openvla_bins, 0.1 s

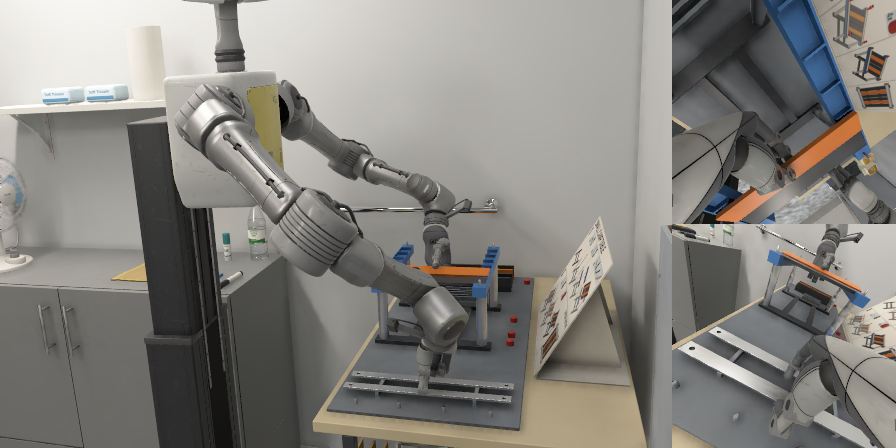R 180 330 1383, -13 95 29, 30 -24 92, 18, tips 16 26 122, 17 75 124, 7 47 81, -11 44 71. L 247 111 1669, -29 38 -88, -16 -93 -34, 3, tips 17 -40 134, 25 -59 136, 6 -59 134, -12 -58 131. Base. Camera 687, -6 -97 -23

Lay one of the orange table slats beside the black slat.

128 128 128 128 128 128 46 128 128 128 128 128 128 128 128 128 128 128 128 128 130 129 121 128 131 0 128 128 128 128 128 128 128 128 128 128 128 128 128 128 128
